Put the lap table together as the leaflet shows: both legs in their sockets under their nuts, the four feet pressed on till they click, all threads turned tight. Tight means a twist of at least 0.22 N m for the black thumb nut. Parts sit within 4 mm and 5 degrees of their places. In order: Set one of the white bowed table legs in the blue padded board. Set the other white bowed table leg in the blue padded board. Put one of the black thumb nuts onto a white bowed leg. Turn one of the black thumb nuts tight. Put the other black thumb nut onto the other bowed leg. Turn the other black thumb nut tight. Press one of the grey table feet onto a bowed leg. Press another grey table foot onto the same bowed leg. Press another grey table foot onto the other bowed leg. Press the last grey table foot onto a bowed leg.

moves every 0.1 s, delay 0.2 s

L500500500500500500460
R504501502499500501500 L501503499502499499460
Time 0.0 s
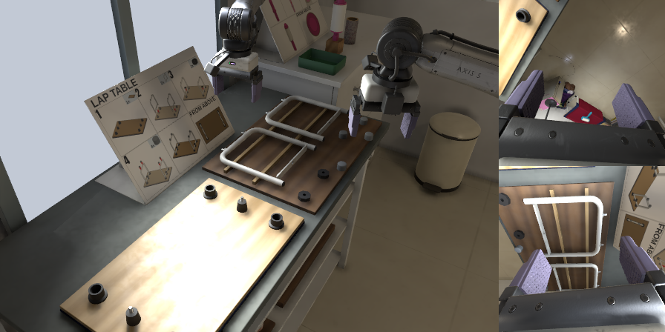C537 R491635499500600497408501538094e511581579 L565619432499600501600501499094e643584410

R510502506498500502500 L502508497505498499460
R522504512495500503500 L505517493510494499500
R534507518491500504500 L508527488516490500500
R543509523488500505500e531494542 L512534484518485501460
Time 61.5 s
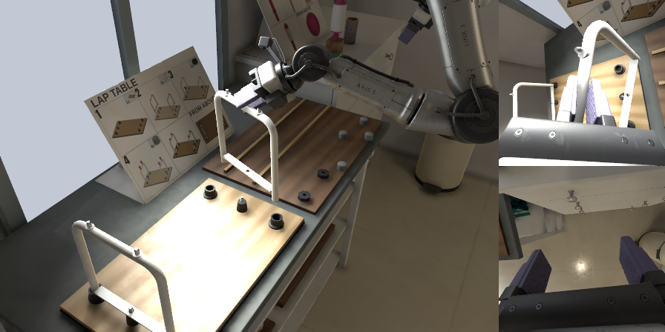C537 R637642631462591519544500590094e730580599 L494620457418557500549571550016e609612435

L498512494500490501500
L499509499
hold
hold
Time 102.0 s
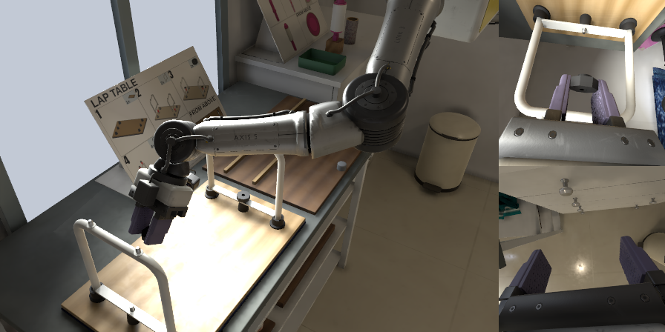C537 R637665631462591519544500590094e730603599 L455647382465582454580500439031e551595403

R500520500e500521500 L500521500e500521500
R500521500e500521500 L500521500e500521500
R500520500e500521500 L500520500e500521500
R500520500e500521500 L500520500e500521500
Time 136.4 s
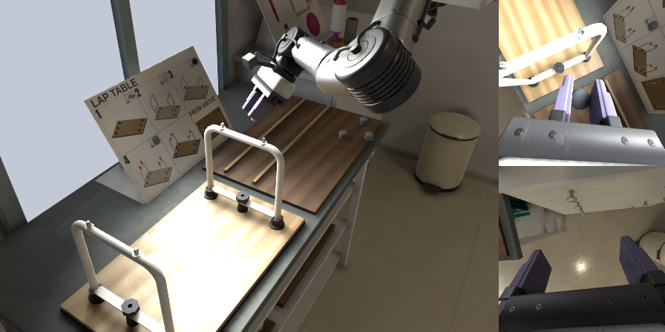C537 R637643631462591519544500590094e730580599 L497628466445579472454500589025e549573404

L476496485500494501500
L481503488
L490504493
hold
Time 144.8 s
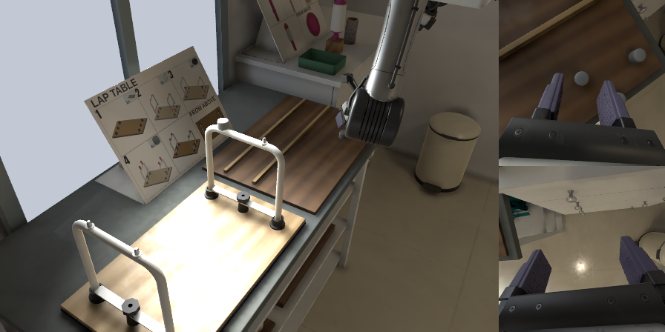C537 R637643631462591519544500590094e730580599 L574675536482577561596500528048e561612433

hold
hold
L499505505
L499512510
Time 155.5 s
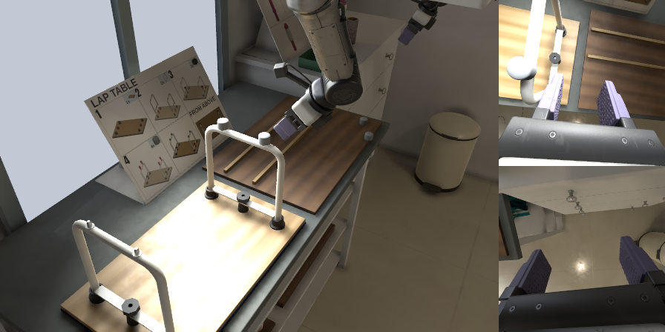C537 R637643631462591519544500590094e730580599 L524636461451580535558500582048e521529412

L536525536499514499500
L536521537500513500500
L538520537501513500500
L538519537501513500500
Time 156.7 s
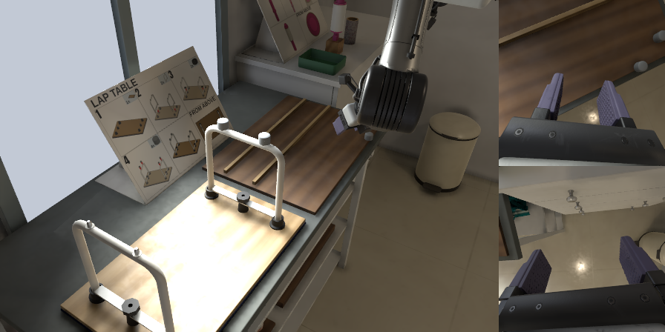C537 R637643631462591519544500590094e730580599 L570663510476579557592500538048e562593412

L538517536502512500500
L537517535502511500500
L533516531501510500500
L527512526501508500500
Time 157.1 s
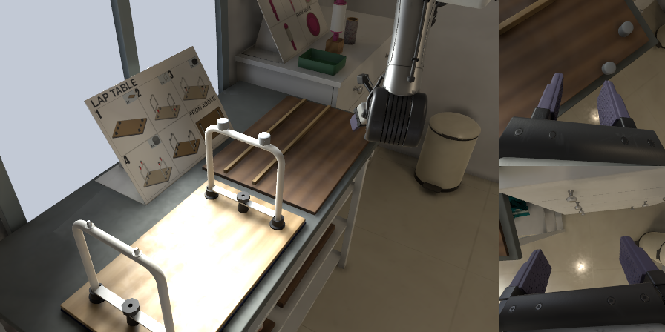C537 R637643631462591519544500590094e730580599 L586671526486577562598500522048e569607424

L515507514500505500500
L505502504
hold
hold
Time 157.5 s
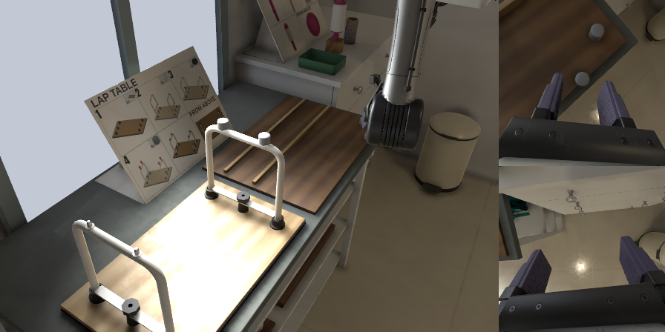C537 R637643631462591519544500590094e730580599 L593674534491577563599500514048e571613432

hold
hold
L500506505
L501513511
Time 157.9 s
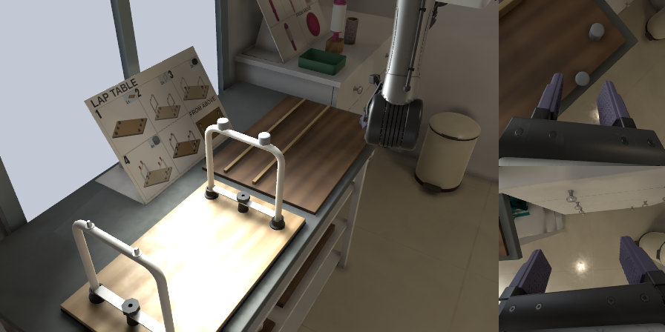C537 R637643631462591519544500590094e730580599 L593674534491577563599500514048e571613431

L502520517501500499500
L502525517
L501525512
L500521506
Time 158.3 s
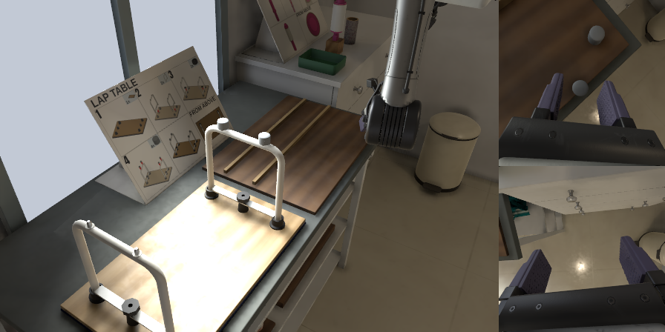C537 R637643631462591519544500590094e730580599 L593682540491576564599499514048e573617438

L500512502
hold
hold
L500500500500500500460
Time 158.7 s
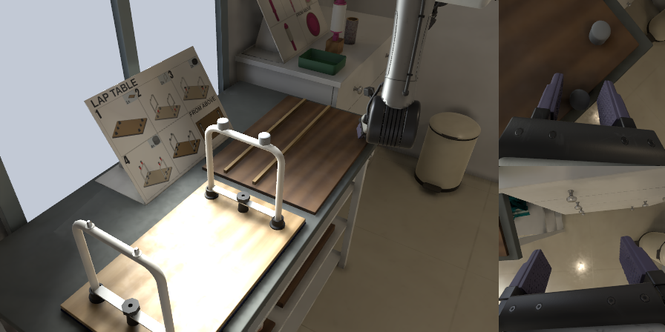C537 R637643631462591519544500590094e730580599 L593688542491576564599499514048e574619441

L500500500500500500460
L500500500500500500460
hold
L500500500500500500460
L500500500500500500464
hold
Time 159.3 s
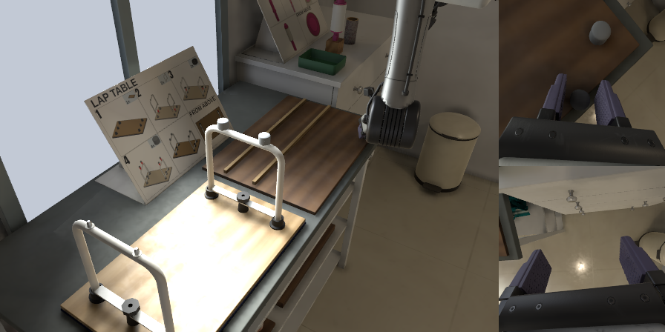C537 R637643631462591519544500590094e730580599 L593688542491576564599499514031e574619441

hold
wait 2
L500495500
L500489499
L498480498e497495492
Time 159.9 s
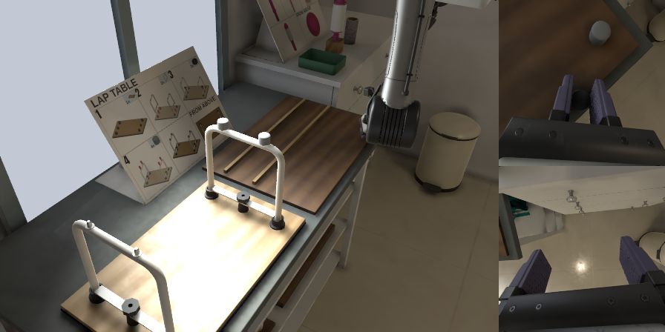C537 R637643631462591519544500590094e730580599 L593688542491576564599499514025e574619441

L494473496
L485471488499500500500
L475473480498500500500
L466475473497500500500
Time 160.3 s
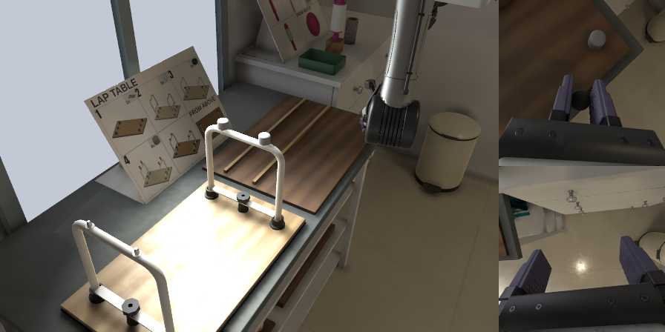C537 R637643631462591519544500590094e730580599 L592678540492577564599499514025e570615436

L461477469497500500500
L459479467498500500500
L459479467498500500500
L459479468497500500500
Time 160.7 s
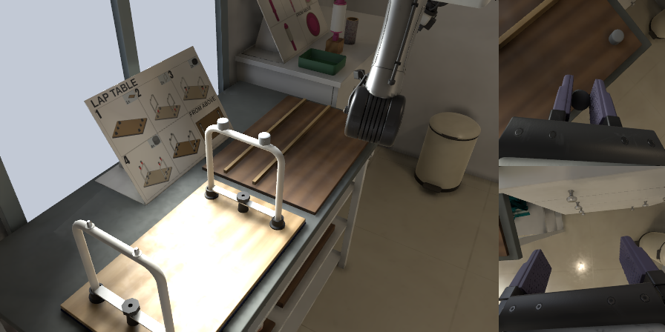C537 R637643631462591519544500590094e730580599 L577668528492579561599499514025e554603424

L460478468497500500500
L459478467497500500500
L459479467497500500500
L459479467497501500500
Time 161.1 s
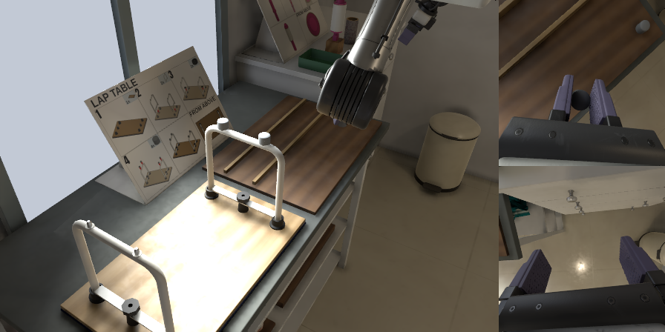C537 R637643631462591519544500590094e730580599 L560658513492582557599500514025e540583415

L460478467497501499500
L459478467497500499500
L459479467497500500500
L459479467497500500500
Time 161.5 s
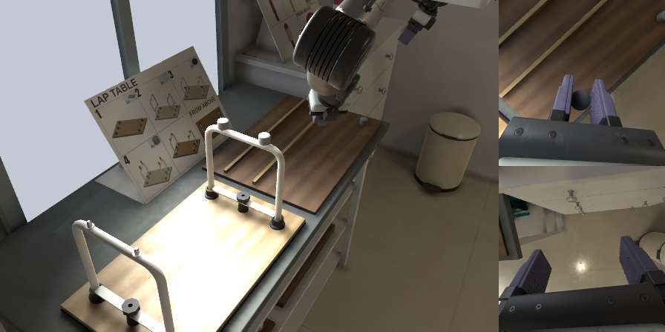C537 R637643631462591519544500590094e730580599 L543649498493584554599499513025e530558408

L459478467497500500500
L459478467498498500500
L460478467499495500500
L461478465500487500500
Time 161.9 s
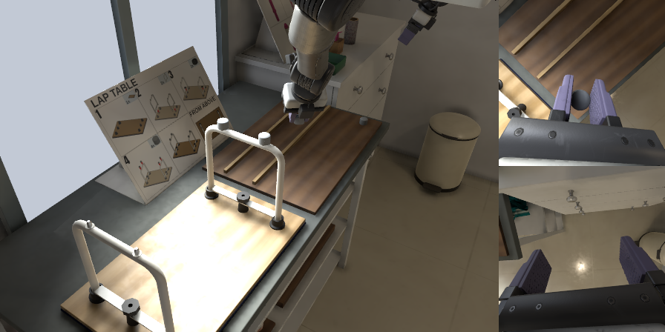C537 R637643631462591519544500590094e730580599 L526639483494586550599499514025e528534407

L461478464501480501500
L462478463502475501500
L463479463502473501500e523480489
L461482462502471501500
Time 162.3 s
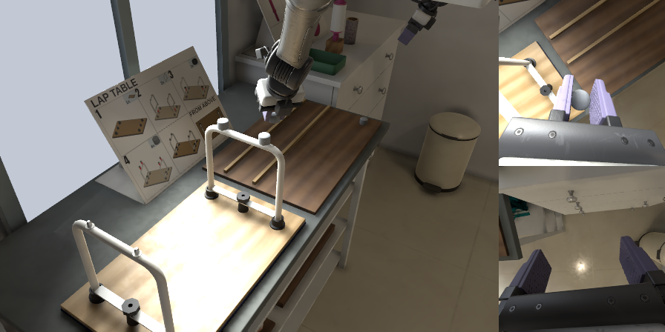C537 R637643631462591519544500590094e730580599 L510630467482586548594500535025e534519404

L460486461502470502500
L459492458502467502500
L459497457502466502500
L459498456501466503500
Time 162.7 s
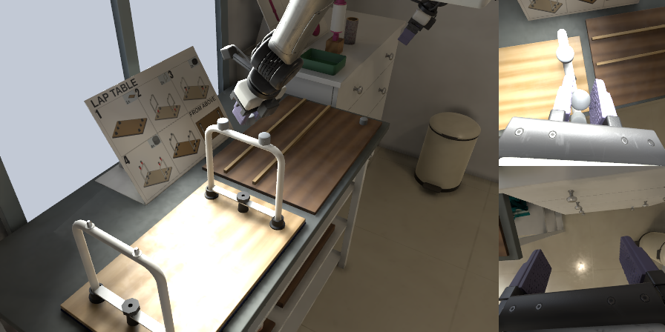C537 R637643631462591519544500590094e730580599 L493623450462584538570500572025e543515400

L459499456500466503500e503511496
L459500455500465503500e499511498
L460500455500465503500
L461500455500465503500
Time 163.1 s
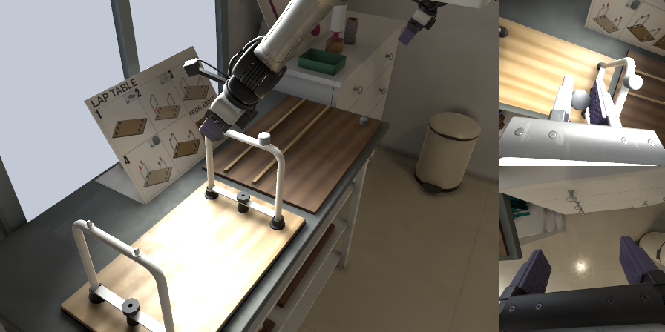C537 R637643631462591519544500590094e730580599 L476622430445582515526499597025e545520398

L461499455499465502500
L461499455499466502500
L461500455499466502500
L462500455498466503500
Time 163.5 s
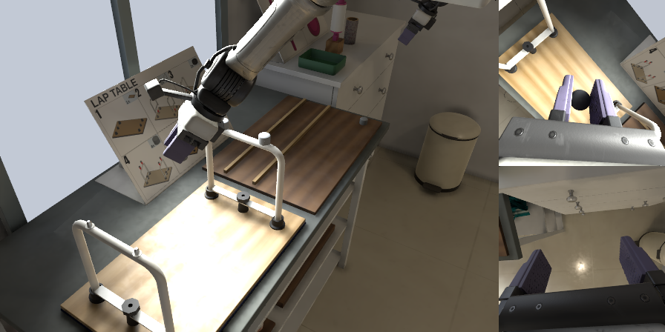C537 R637643631462591519544500590094e730580599 L460622410442580486475499597025e538524401

L464500456498466502500
L467503460498471501500
L471506465498478501500
L477508473498487501500
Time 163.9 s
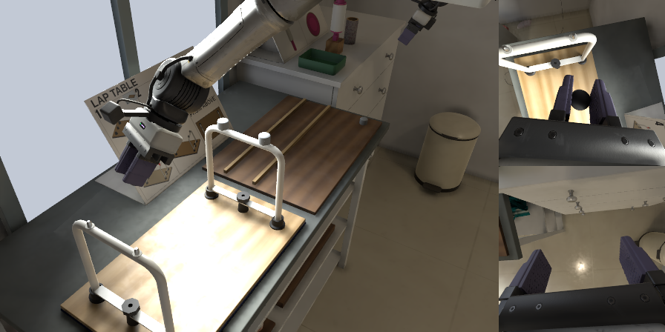C537 R637643631462591519544500590094e730580599 L445621390453578458432499573025e529536406

L484509481499495500500
L491507489
hold
hold
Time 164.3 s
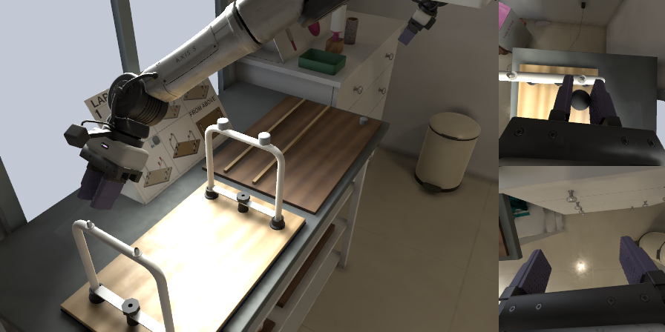C537 R637643631462591519544500590094e730580599 L436624378460576449421499561025e523545412

hold
hold
L498501499
L497502498
L496503497
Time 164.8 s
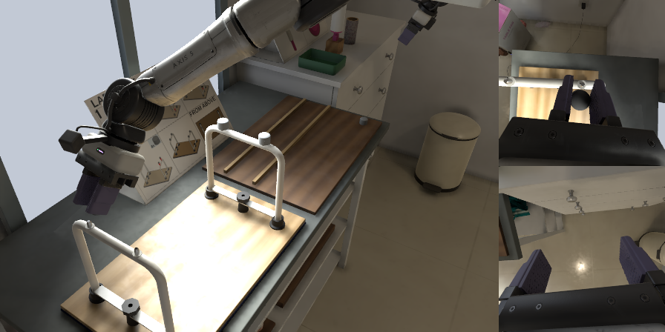C537 R637643631462591519544500590094e730580599 L436625378460576449421500561025e522546412

L496503497
L496502497
L496502497
L496503497
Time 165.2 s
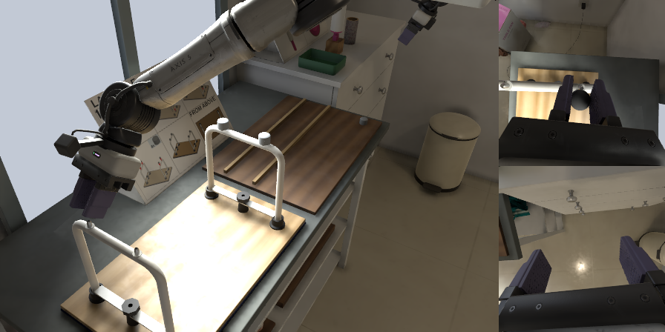C537 R637643631462591519544500590094e730580599 L434626377460577449421500561025e521548414

L496502497
L496502497
L497503498
L499504499
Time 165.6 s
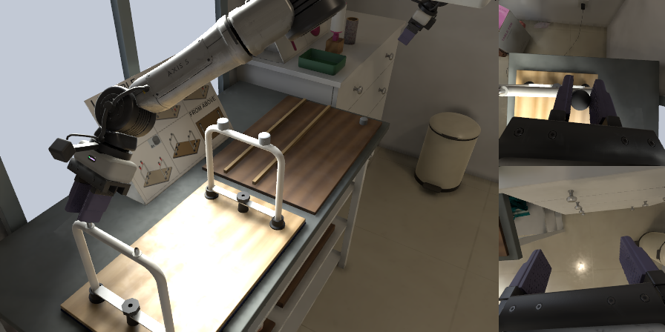C537 R637643631462591519544500590094e730580599 L433627375460577449421500561025e520551416

L500505499
L500505499
L500505500
L500505501
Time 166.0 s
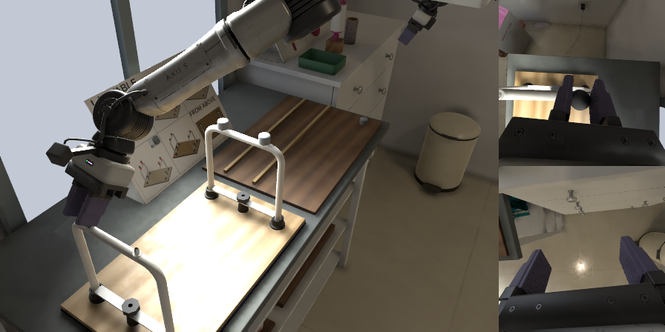C537 R637643631462591519544500590094e730580599 L432629375460576449421500561025e519553417

L500505500
L500506500
L501507501
L501509501
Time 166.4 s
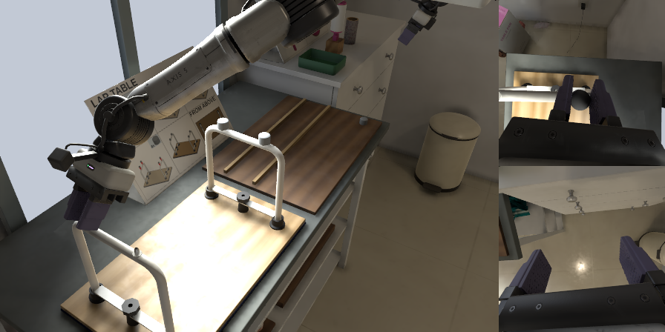C537 R637643631462591519544500590094e730580599 L432630375460576449421500561025e518554418

L501511501
L501501501500500500500
hold
hold
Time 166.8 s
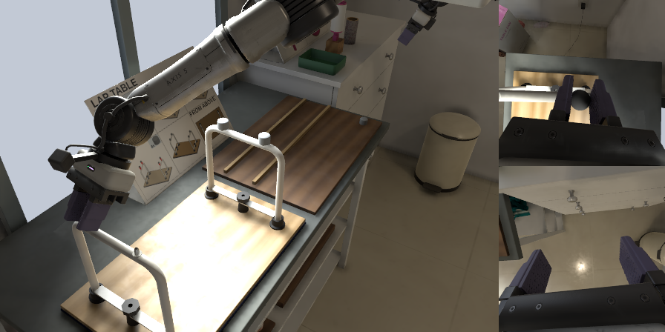C537 R637643631462591519544500590094e730580599 L432630374460576449421499561025e519554417

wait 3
L500499501
L500497501
hold
hold
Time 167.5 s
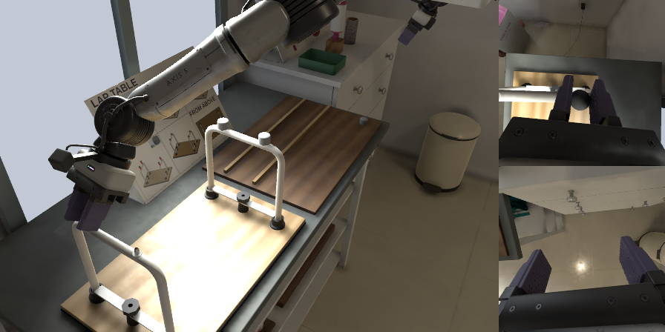C537 R637643631462591519544500590094e730580599 L432630375460576449421499561025e518554418

hold
L500498500500500500523
L500499500
hold
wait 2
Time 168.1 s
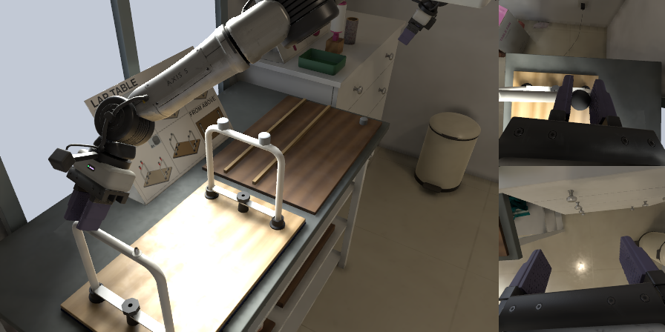C537 R637643631462591519544500590094e730580599 L432630375460576449421499561033e519554418

hold
hold
hold
L502496502
L504490504
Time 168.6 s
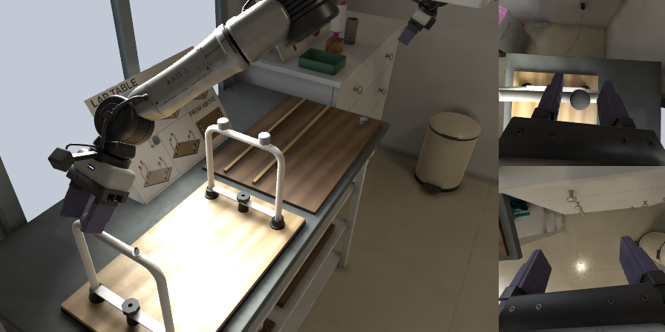C537 R637643631462591519544500590094e730580599 L432630375460576449421499561048e519554417

L507482507
L510477512500501500500
L515479519500505500500
L521485526500509500500
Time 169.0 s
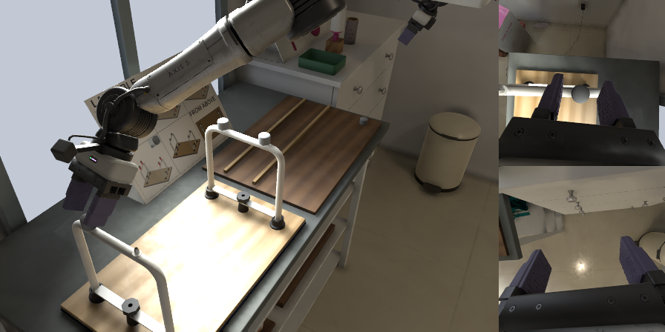C537 R637643631462591519544500590094e730580599 L434625377460576449421500561048e523545412

L528492534500514500500
L532497540499517500500
L535500543499519501500
L535501544500520501500
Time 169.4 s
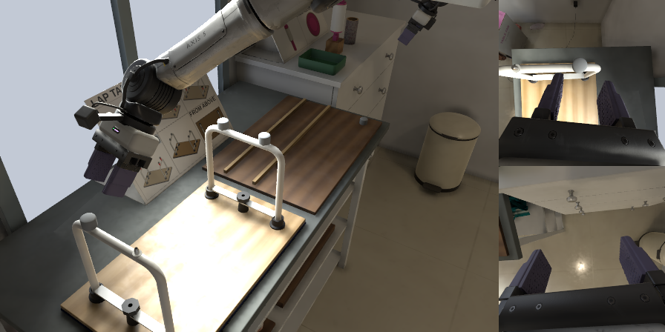C537 R637643631462591519544500590094e730580599 L444619390452576455432500573048e531532404

L536502544500520501500
L536502544500520501500e515486492
L536502544500520501500e513491493
L536501545500520501500e510492495
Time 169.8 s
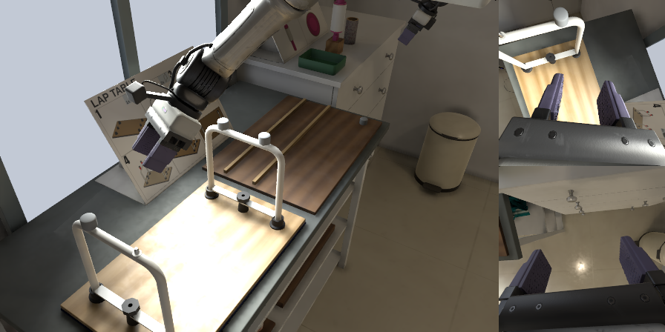C537 R637643631462591519544500590094e730580599 L458619409440574470455500589048e538523401

L536501545500521501500e510493495
L536501544500521501500
L536501544501520501500
L537501544501520501500
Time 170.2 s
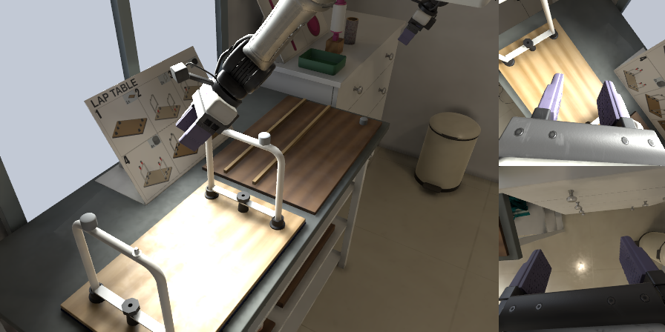C537 R637643631462591519544500590094e730580599 L473619428432573489483500599048e542521399

L537503545500520501500
L537504544500521501500
L537508544501522501500
L536513541501523501500
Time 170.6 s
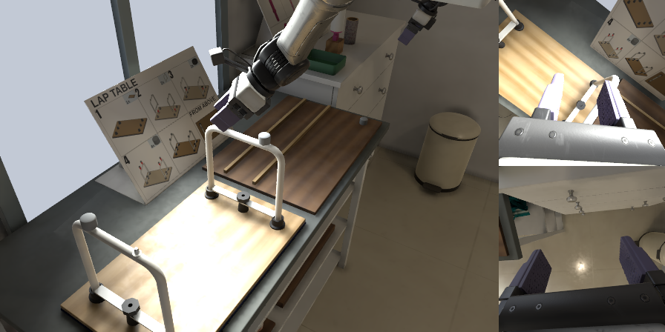C537 R637643631462591519544500590094e730580599 L488619448431571509512500599048e541521399

L536517541501524501500
L537519541501525501500
L537520541501525501500
L537520540501524501500
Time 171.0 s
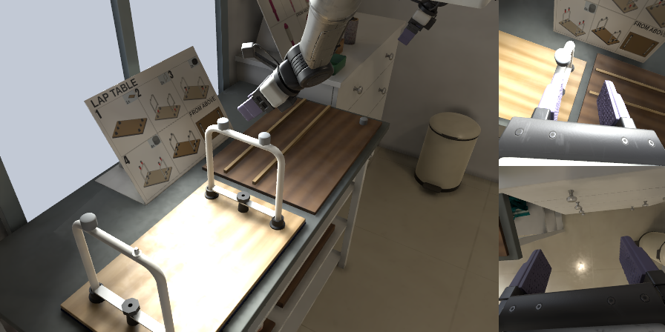C537 R637643631462591519544500590094e730580599 L503625466436570533545499589048e536529402

L538520540501524501500
L538520540501525500500
L538520539501524500500
L538519538500523500500e485534519
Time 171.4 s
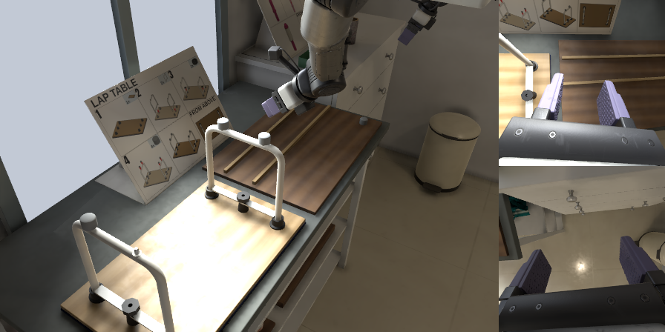C537 R637643631462591519544500590094e730580599 L519634484451568554574500567048e529543407

L538519538500522500500
L537519538500521500500
L539521537499519499500
L540521536498517499500
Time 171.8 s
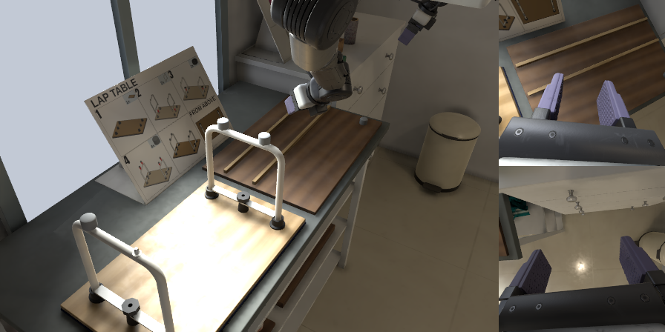C537 R637643631462591519544500590094e730580599 L535642501472568568592500538048e522558416

L539520536497516499500
L538520536497516500500
L538519536498517500500e488534548
L539520535498517500500
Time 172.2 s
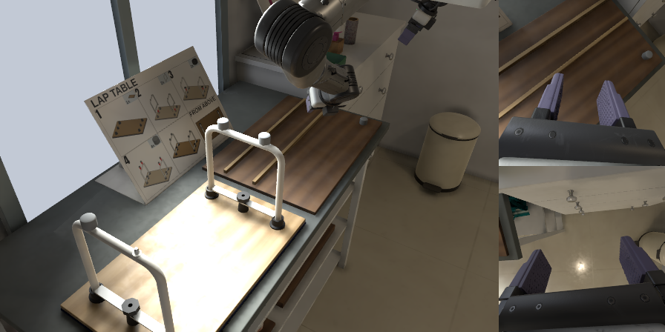C537 R637643631462591519544500590094e730580599 L551651518491570571599500514048e517575431

L537520535498516500500
L538520535497516500500
L539519535497516500500
L538519536498516500500
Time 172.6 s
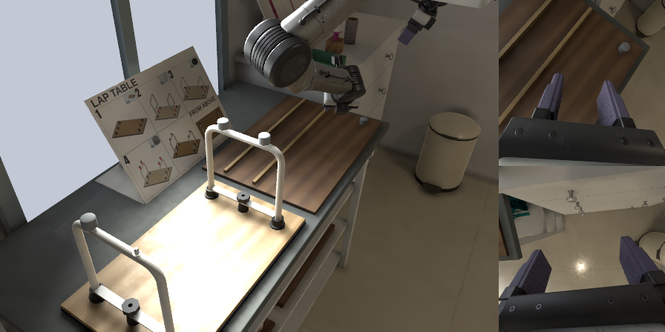C537 R637643631462591519544500590094e730580599 L567660533508572569599500489048e513589454

L538520535498517500500
L537519534497516501500
L532517530498514501500
L527514524498512501500
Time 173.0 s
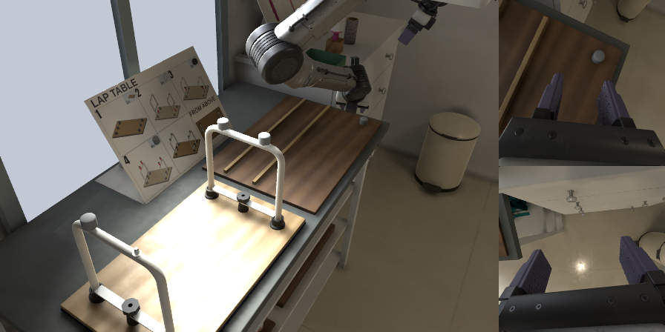C537 R637643631462591519544500590094e730580599 L583668549524574563594500465048e514597481

L515508512499507500500
hold
L500500499
hold
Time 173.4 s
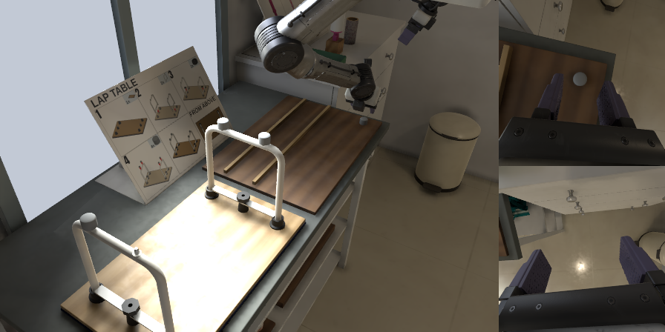C537 R637643631462591519544500590094e730580599 L592673558531576557588500452048e517599494

L501501501
L502506503
L504513507499500501500
L507521512
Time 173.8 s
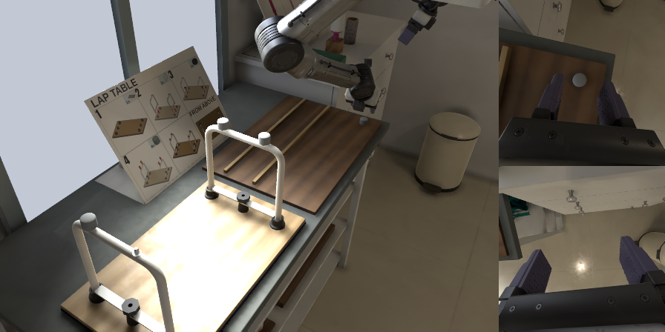C537 R637643631462591519544500590094e730580599 L592674558532576557588500452048e517599494

L509527514
L507527510
L504521505
L501512502
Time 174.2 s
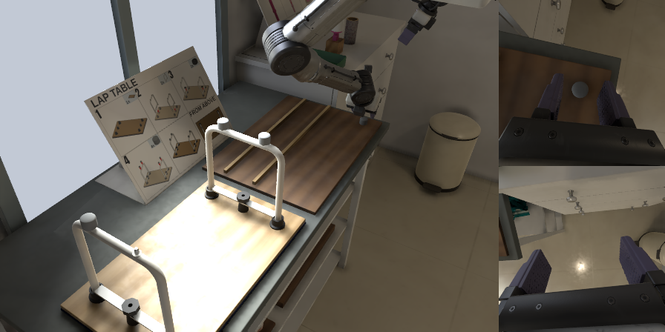C537 R637643631462591519544500590094e730580599 L595683563531576557588500452048e524605499

hold
hold
L500500500500500500460
L500500500500500500460
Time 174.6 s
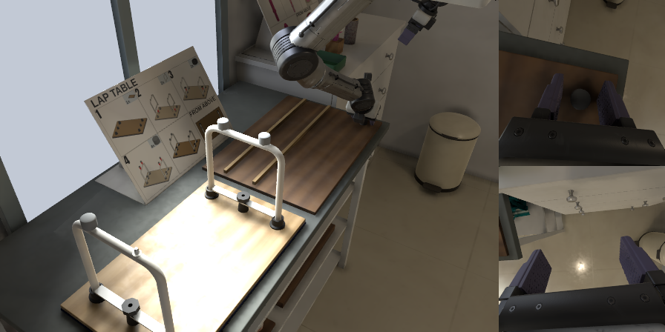C537 R637643631462591519544500590094e730580599 L596688564531576557588500452048e526606499

L500500500500500500460
hold
hold
L500500500500500500462
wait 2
